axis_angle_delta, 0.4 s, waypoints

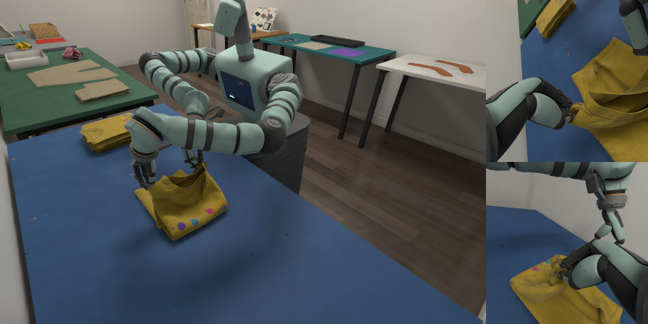R 477 244 129, 0 49 -87, 93 32 18, 0, tips 14 39 102, 19 49 106, 4 45 105. L 627 239 126, 0 21 -98, -20 96 20, 0, tips 11 -37 102, 17 -45 105, 3 -45 104. Base. Camera 785 815 582, -53 -63 -57, -77 64 0

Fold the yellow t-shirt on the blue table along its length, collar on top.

right position: 0.1 -0.9 0.0; rotation: 1.00 0.01 -0.01 1.4; thumb: 0.2 2.3 -1.3; index: -0.2 -2.0 -0.9; middle: 0.0 -0.9 -0.5
left position: 0.1 -0.7 0.0; rotation: 1.00 -0.02 0.00 2.3; thumb: 0.5 -2.3 -1.3; index: -0.1 1.8 -0.9; middle: 0.2 0.8 -0.4
base: 0.0 0.0 0.0
